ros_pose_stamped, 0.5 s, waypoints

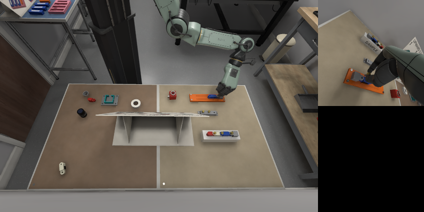R 585 121 74, -15 -16 -98, 44 -89 8, 1, tips 19 40 149, 22 67 151, 8 54 76, -14 51 68. Base. Camera 610 -483 741, -31 40 -86, 77 64 2
pose: {position: {x: 0.5855, y: 0.1213, z: 0.0736}, orientation: {x: 0.969, y: 0.222, z: -0.092, w: 0.061}}
gripper: {position: 0.0014}
thumb: {thumb_x: 0.0190, thumb_y: 0.0397, thumb_z: 0.1487}
index: {index_x: 0.0217, index_y: 0.0667, index_z: 0.1507}
middle: {middle_x: 0.0083, middle_y: 0.0537, middle_z: 0.0765}
ring: {ring_x: -0.0137, ring_y: 0.0507, ring_z: 0.0681}
base: {forward: 0.0000, left: 0.0000, turn_left: 0.000}

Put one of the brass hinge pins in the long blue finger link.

pose: {position: {x: 0.5822, y: 0.1311, z: 0.0680}, orientation: {x: 0.969, y: 0.222, z: -0.094, w: 0.058}}
gripper: {position: 0.0000}
thumb: {thumb_x: 0.0210, thumb_y: 0.0477, thumb_z: 0.1467}
index: {index_x: 0.0229, index_y: 0.0580, index_z: 0.1479}
middle: {middle_x: 0.0083, middle_y: 0.0537, middle_z: 0.0763}
ring: {ring_x: -0.0137, ring_y: 0.0511, ring_z: 0.0677}
